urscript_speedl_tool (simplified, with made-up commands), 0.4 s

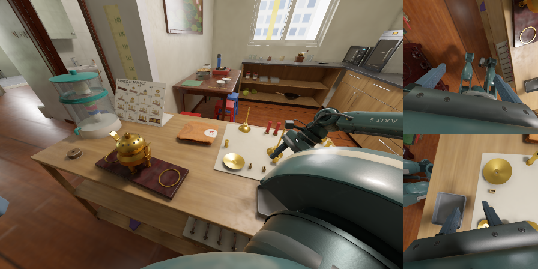R 289 387 355, -51 86 -3, -6 0 100, 52. L -299 165 44, 0 100 0, 80 0 60, 110. Base. Head -37 36. Camera 520, 0 59 81, 100 0 0

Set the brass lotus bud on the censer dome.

right: speedl(in_tool([-0.247, -0.050, -0.074, 0.21, -0.04, -0.37]), a=5)
right: rq_move(134)
left: speedl(in_tool([0.000, 0.000, 0.000, 0.00, 0.00, 0.00]), a=5)
left: rq_move(0)
set_base([0.000, 0.000, 0.000])
set_head([0.00, 0.00])
